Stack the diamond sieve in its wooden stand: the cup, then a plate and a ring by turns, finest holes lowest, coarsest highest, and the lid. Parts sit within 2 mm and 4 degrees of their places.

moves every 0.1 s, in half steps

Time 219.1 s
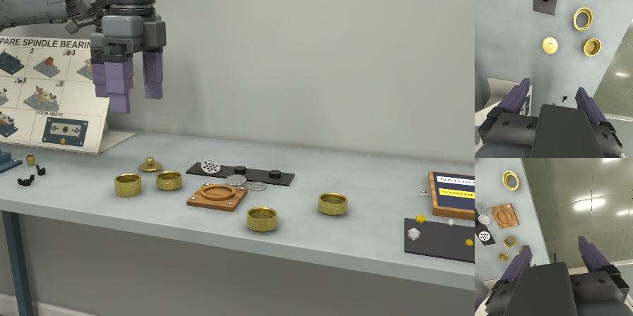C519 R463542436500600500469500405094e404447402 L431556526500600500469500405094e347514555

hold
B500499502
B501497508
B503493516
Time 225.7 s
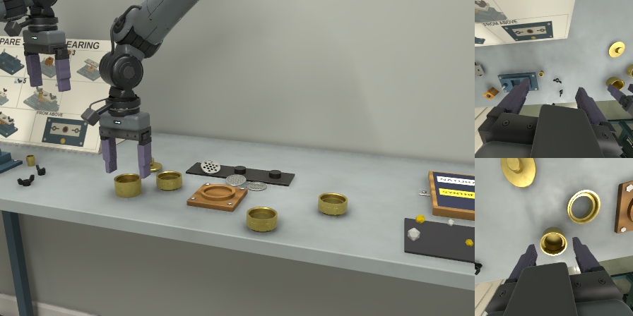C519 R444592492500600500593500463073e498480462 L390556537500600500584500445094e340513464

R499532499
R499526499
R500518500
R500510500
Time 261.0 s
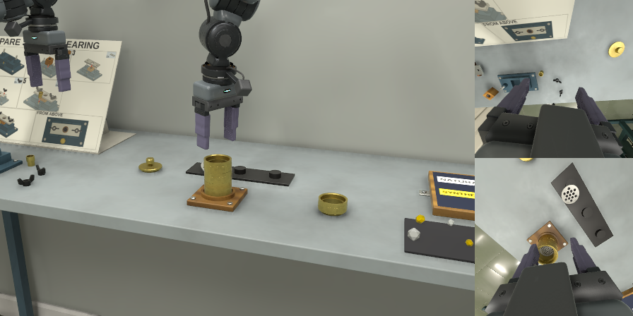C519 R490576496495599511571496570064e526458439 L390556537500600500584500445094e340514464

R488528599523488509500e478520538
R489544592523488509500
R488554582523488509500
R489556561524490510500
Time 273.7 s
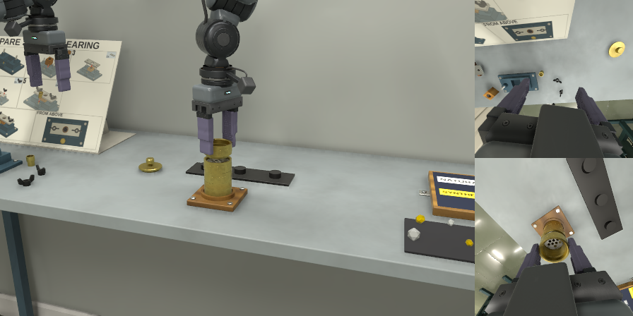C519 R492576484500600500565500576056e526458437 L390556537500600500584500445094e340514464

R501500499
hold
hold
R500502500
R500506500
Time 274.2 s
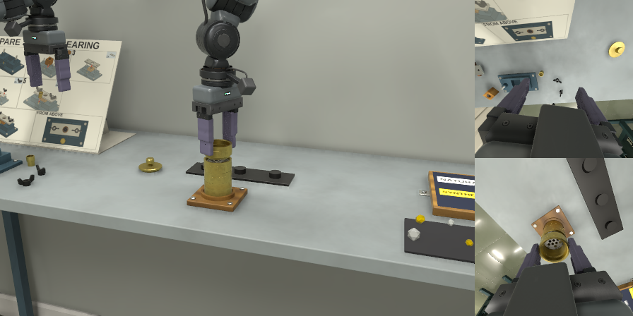C519 R492576484500600500565500576056e526459437 L390556537500600500584500445094e340514464

R500510500
R500510500
R500508500
R500504500
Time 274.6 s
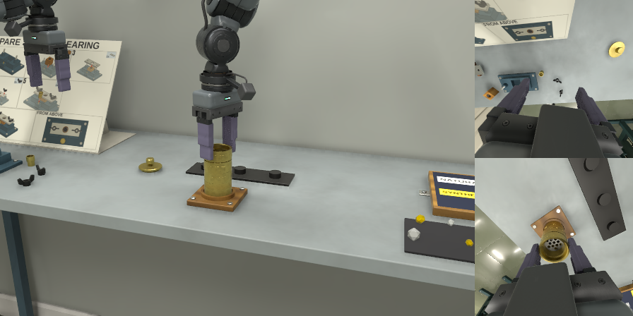C519 R492578483500600500565500576056e525460438 L390556537500600500584500445094e340514464

hold
hold
R500502500500500500510
R500502500500500500508
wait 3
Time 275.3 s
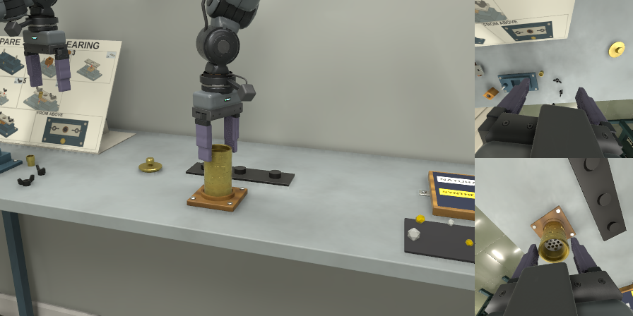C519 R492579484500600500565500576066e525460438 L390556537500600500584500445094e340514464

R500500500
hold
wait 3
R500494500
R499484501
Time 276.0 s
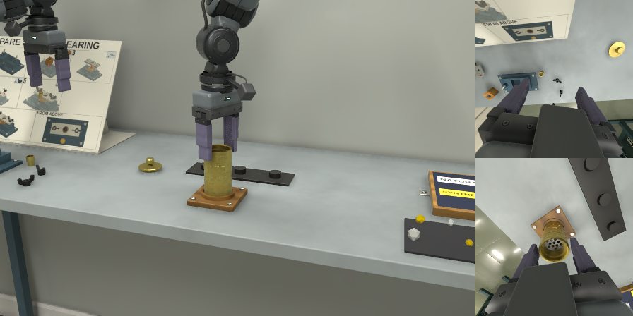C519 R492578484500600500565500576064e525460438 L390556537500600500584500445094e340514464

R499458504
R490438513
R466452536
R439478560e472502572
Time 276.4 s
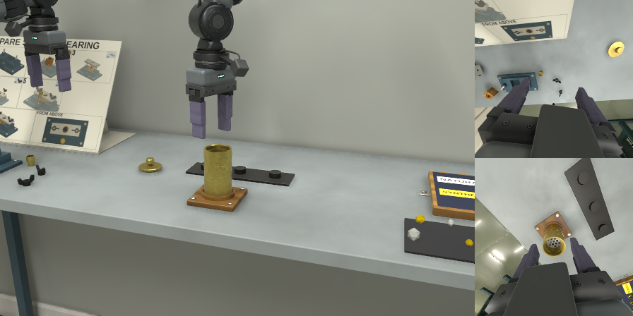C519 R489568487500600500565500576064e526456439 L391556537500600500584500445094e340514464

R426500573e458514589
R427512574
R427520571
R427524574
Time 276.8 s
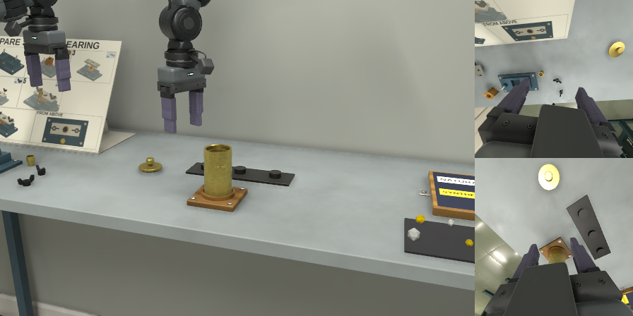C519 R471571505500600500565500576064e515461458 L390556537500600500584500445094e340514464

R429530573
R431536570e421528568
R434544567
R439550563
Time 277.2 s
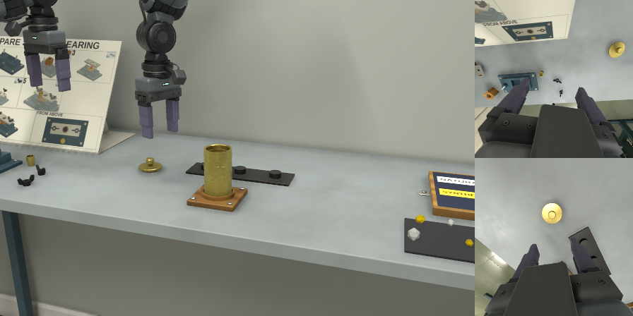C519 R456580521500600500565501576064e498468473 L390556538500600500584500445094e340514464

R450554549
R464556535
R483546520
R493532507
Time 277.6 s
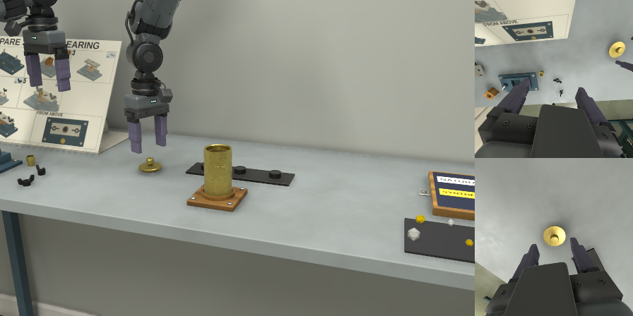C519 R449590527500600499565501576064e482475479 L390556538500600500584500445094e340514464

R501518501
hold
R500502500
hold
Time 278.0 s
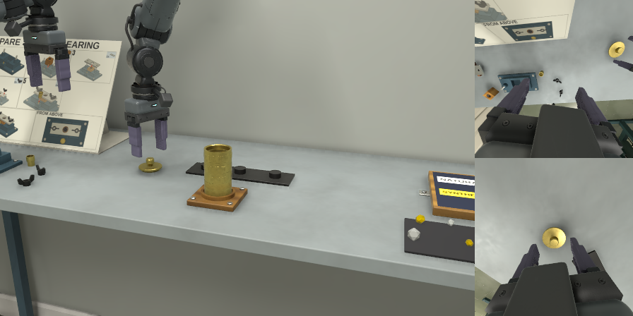C519 R449592528500600500565500576064e480477478 L390556537500600500584500445094e340514464

hold
hold
R501504501500500500474
R501512501
R500520500
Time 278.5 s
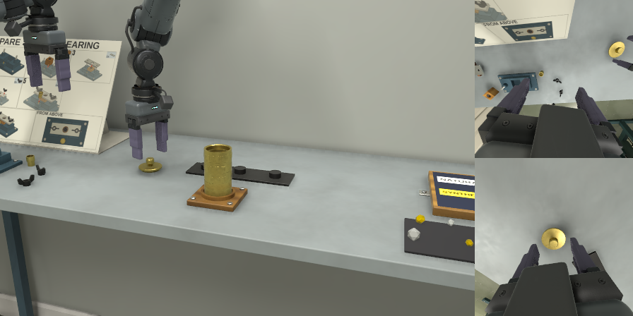C519 R449594528500600500565500576057e479477478 L390556537500600500584500445094e340514464

R499524501
R499524501
R500522500
R500514500
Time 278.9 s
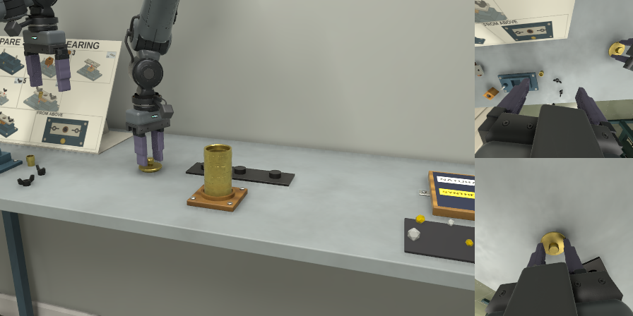C519 R449599528500600500565500576038e475480478 L390556537500600500584500445094e340514464

R500508500
hold
hold
hold
R500500500500500500475
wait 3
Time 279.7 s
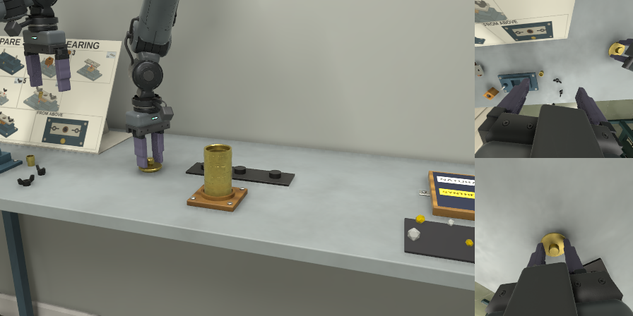C519 R449600528500600500565500576038e474481478 L390556537500600500584500445094e340514464

hold
hold
hold
hold
R500496500500500500494
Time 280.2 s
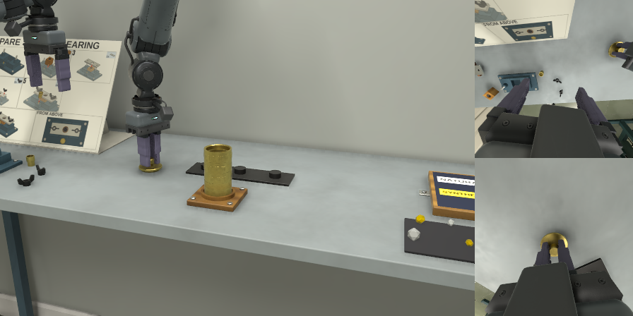C519 R449600528500600500565500576019e474481478 L390556537500600500584500445094e340514464

R500490500
R504472499
R510444493e552464502
R520424480
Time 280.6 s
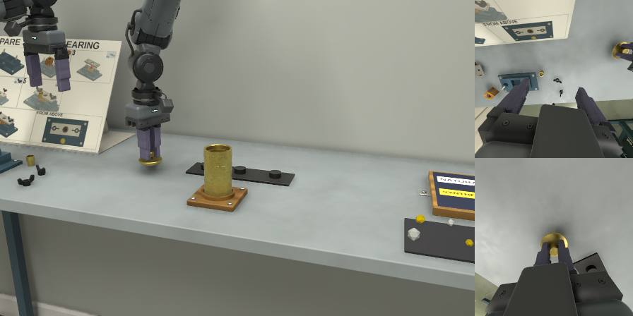C519 R450593527500600500565500576019e481477478 L390556537500600500584500445094e340513464

R533416468
R546422452
R556432443
R561444437
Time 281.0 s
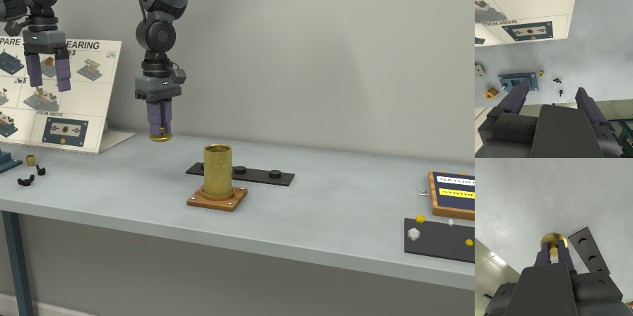C519 R458578519500600500565500576019e501467471 L390556537500600500584500445094e340513464

R566454433e577460444
R567462431e571462439
R570470429e566468430
R571478427e559472423
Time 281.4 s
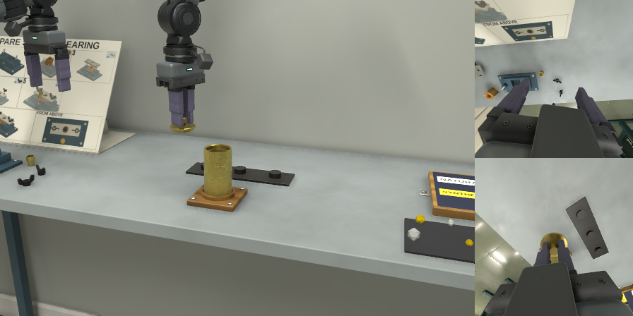C519 R474567502500600500565500576019e517459456 L390556537500600500584500445094e340514464

R573486426e552474419
R569496430e542478423
R557506438
R543516455
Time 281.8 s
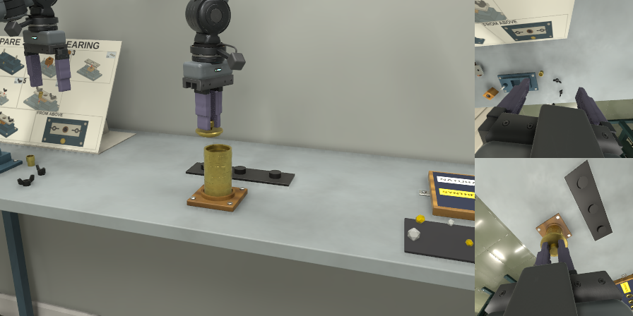C519 R489566487500600500565500576019e527454439 L390556537500600500584500445094e340514464

R524522476
R509520492
R503512500
hold
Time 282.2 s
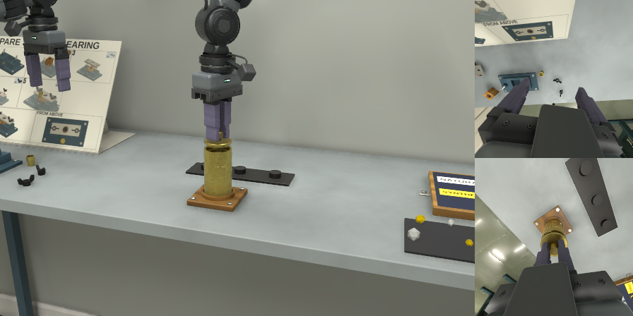C519 R492570484500600500565500576019e527456436 L390556537500600500584500445094e340514464

hold
hold
R499504499
R499508499
R500510500
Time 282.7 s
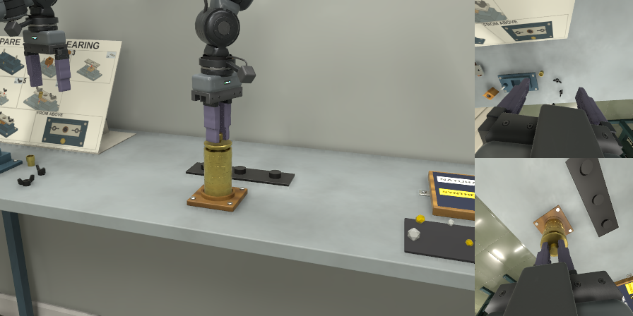C519 R492571484500600500565500576019e527456436 L390556537500600500584500445094e340514464

R500510503
R500508500
R500506500
hold
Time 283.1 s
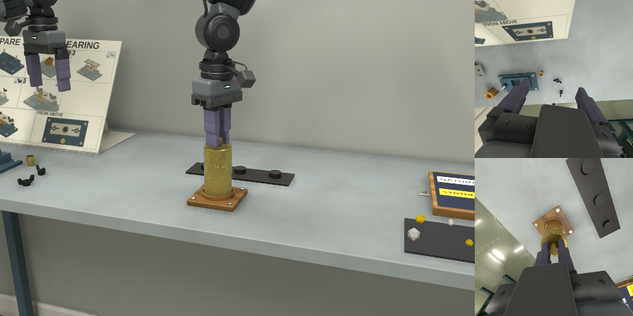C519 R492573484500600500565500576019e526457436 L390556537500600500584500445094e340514464

hold
R500502500500500500513
hold
hold
hold
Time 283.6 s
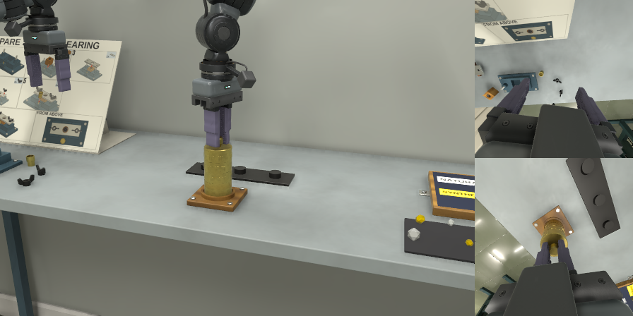C519 R492573484500600500565500576026e526457436 L390556537500600500584500445094e340514464

hold
R499500499
hold
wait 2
R500494500500500500540
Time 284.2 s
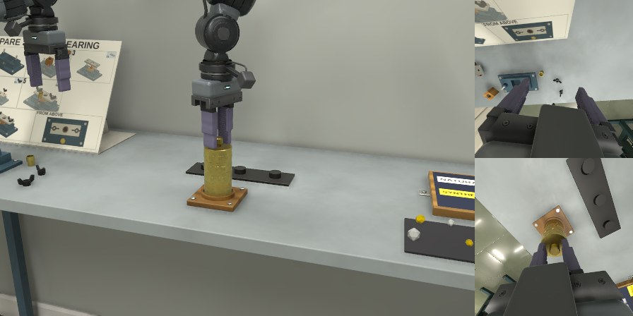C519 R492573484500600500565500576032e526458436 L390556537500600500584500445094e340514464

R500486500500500500540
R500462500500500500540
R499438499500500500540
R496432490500500500540e514462486
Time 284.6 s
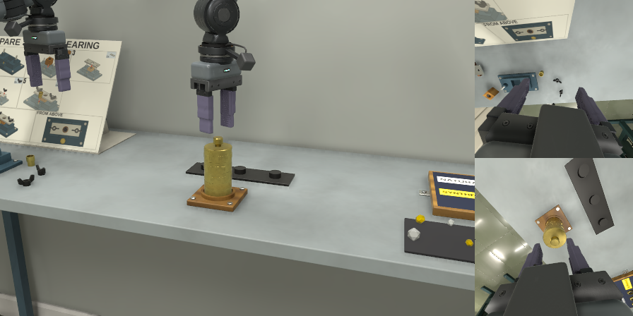C519 R491563483500600500565500576057e528454434 L390556537500600500584500445094e340514464

R489438483500500500540
R490456482499500499529
R492474486
R494490491
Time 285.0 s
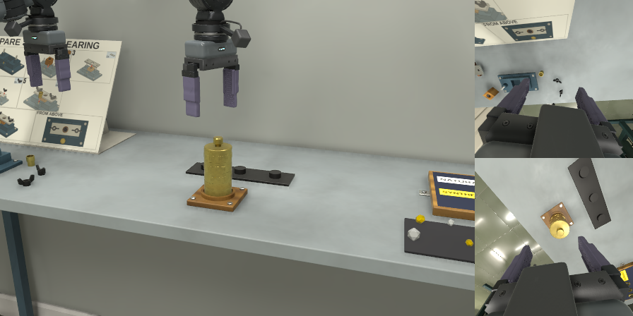C519 R489555480500600500565500576093e530448431 L390556537500600500584500445094e340514464

R497496497
hold
hold
hold
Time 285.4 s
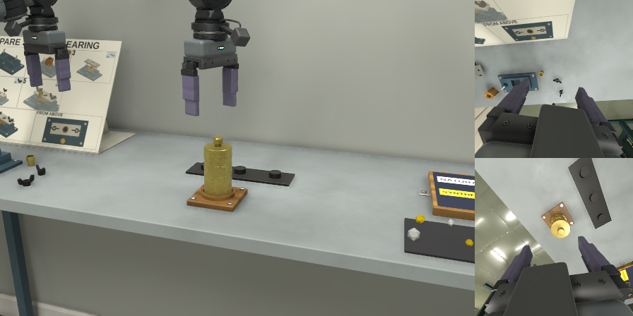C519 R489554480500600500565500576093e530448431 L390556537500600500584500445094e340514464

hold
hold
hold
hold
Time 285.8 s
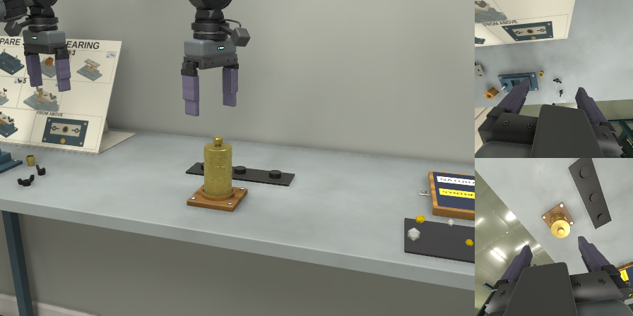C519 R489554480500600500565500576093e530448431 L390556537500600500584500445094e340514464

done
